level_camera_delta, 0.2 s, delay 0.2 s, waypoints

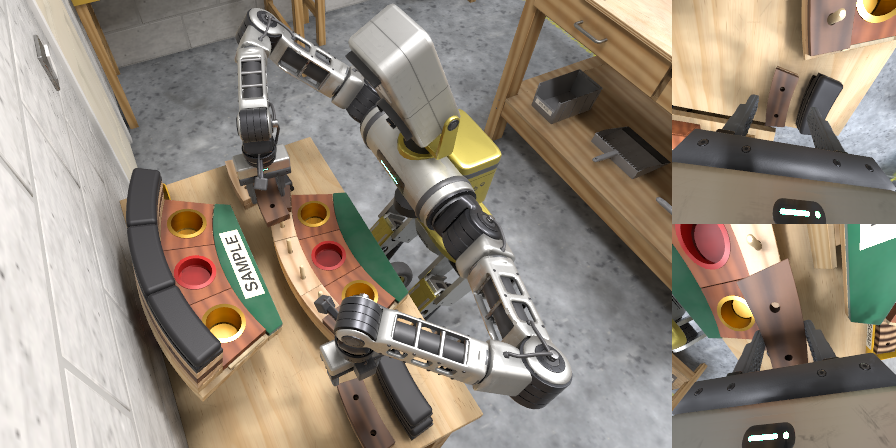R -158 874 711, 0 100 0, -94 0 -33, 54. L 29 890 314, 0 100 1, 90 0 43, 69. Base. Camera 1052, 0 81 58, 100 0 0

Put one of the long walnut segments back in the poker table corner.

R520500467500499500490 L514537469500499499500 B500500500
